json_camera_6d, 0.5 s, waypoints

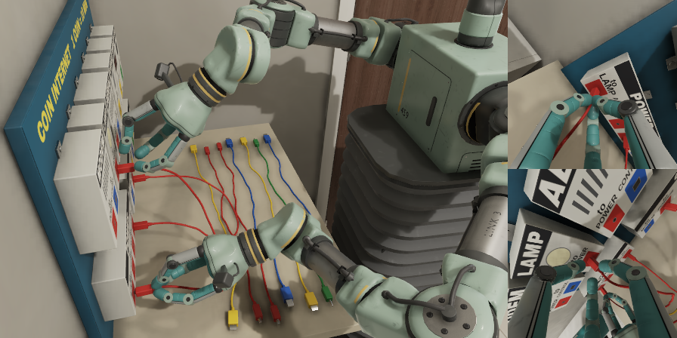R -194 -25 682, -74 62 25, 64 53 56, 25, tips 0 -21 147, 17 10 147, -18 10 146. L -154 194 683, -92 39 0, -31 -73 -61, 0, tips 0 6 145, 7 -4 147, -9 -4 147. Base. Camera 1504, 0 -81 -58
{"right": {"position": [-0.194, -0.025, 0.682], "rotation": [-0.217, -0.577, 0.787, 0.637, 0.528, 0.562], "gripper": 0.025, "thumb": [0.000, -0.021, 0.147], "index": [0.017, 0.010, 0.147], "middle": [-0.018, 0.010, 0.146]}, "left": {"position": [-0.154, 0.194, 0.683], "rotation": [0.233, 0.567, -0.790, -0.307, -0.728, -0.613], "gripper": 0.000, "thumb": [0.000, 0.006, 0.145], "index": [0.007, -0.004, 0.147], "middle": [-0.009, -0.004, 0.147]}, "base": [0.000, 0.000, 0.000]}

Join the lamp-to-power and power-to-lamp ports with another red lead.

{"right": {"position": [-0.196, -0.024, 0.683], "rotation": [-0.217, -0.577, 0.788, 0.638, 0.527, 0.562], "gripper": 0.024, "thumb": [0.000, -0.020, 0.147], "index": [0.017, 0.010, 0.147], "middle": [-0.018, 0.010, 0.146]}, "left": {"position": [-0.171, 0.196, 0.675], "rotation": [0.237, 0.566, -0.790, -0.302, -0.730, -0.613], "gripper": 0.000, "thumb": [0.000, -0.002, 0.140], "index": [-0.010, 0.006, 0.137], "middle": [0.008, 0.005, 0.137]}, "base": [0.000, 0.000, 0.000]}
